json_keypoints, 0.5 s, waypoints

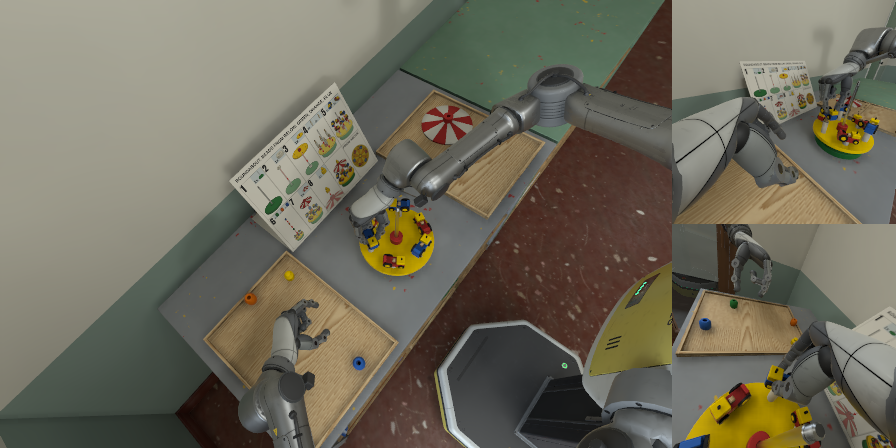R 609 75 156, -18 17 -97, 53 85 5, 8, tips 16 32 134, 18 65 136, 7 48 68, -12 46 60. L 568 313 173, -15 -64 -75, -89 41 -18, 31, tips 13 -18 134, 17 -84 135, 7 -47 80, -11 -44 71. Base. Camera 340 355 1013, 38 -27 -89, -75 -65 -13
{"right": {"points": [629.7, 55.2, 272.6, 601.1, 63.1, 155.5, 616.1, 87.1, 156.9], "thumb": [15.5, 32.0, 133.9], "index": [17.9, 64.8, 135.9], "middle": [7.4, 48.3, 67.6], "ring": [-11.6, 46.2, 60.2]}, "left": {"points": [585.6, 390.3, 263.5, 544.9, 324.1, 168.5, 590.8, 302.9, 177.5], "thumb": [13.2, -17.8, 134.1], "index": [16.7, -83.8, 135.2], "middle": [7.0, -47.0, 79.8], "ring": [-10.7, -43.5, 71.4]}, "base": [0.0, 0.0, 0.000]}

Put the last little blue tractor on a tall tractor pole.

{"right": {"points": [630.7, 54.8, 249.9, 604.2, 66.4, 133.0, 614.9, 83.3, 134.0], "thumb": [16.3, 46.0, 129.9], "index": [19.7, 49.8, 130.8], "middle": [7.3, 47.9, 68.0]}, "left": {"points": [585.1, 389.2, 264.2, 544.6, 323.4, 168.9, 590.7, 302.3, 177.8], "thumb": [13.3, -16.9, 134.1], "index": [16.7, -83.9, 135.9], "middle": [7.0, -47.0, 79.9], "ring": [-10.7, -43.5, 71.5]}, "base": [-0.1, 0.1, 0.001]}
